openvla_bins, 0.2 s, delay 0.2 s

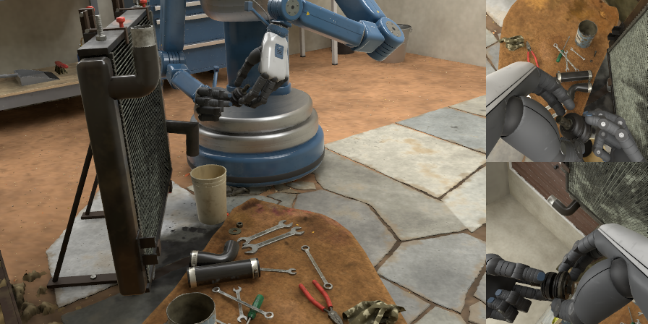R -28 -195 1573, 74 17 -65, -67 9 -74, 43, tips 20 34 176, 34 99 177, 8 98 177, -14 61 79, -31 59 72. L 0 -217 1545, -58 58 57, -29 -80 52, 56, tips 21 -28 176, 34 -105 178, 9 -105 178, -14 -58 92, -31 -57 82. Camera 942, -6 -91 -40

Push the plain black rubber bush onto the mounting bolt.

128 128 128 128 128 128 54 128 128 128 128 128 128 128 128 128 128 128 128 128 128 128 130 126 127 128 128 128 126 128 128 128 128 128 128 128 128 128 128 128 128 128 128 128
